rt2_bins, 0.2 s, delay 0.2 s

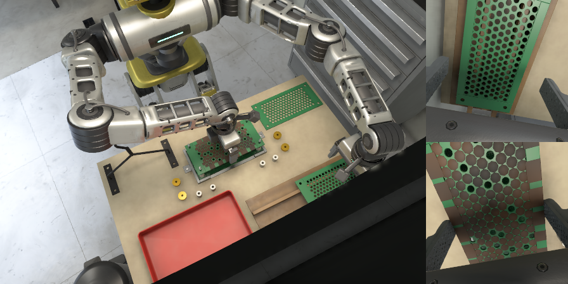R 370 31 58, 0 0 -100, 100 0 0, 105. L 608 281 93, 0 0 -100, -100 0 0, 110. Base. Camera 705 -120 850, -41 14 -90, 43 90 -5

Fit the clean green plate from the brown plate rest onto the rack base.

0 133 124 147 128 128 128 34 129 128 116 128 128 128 1 128 128 128
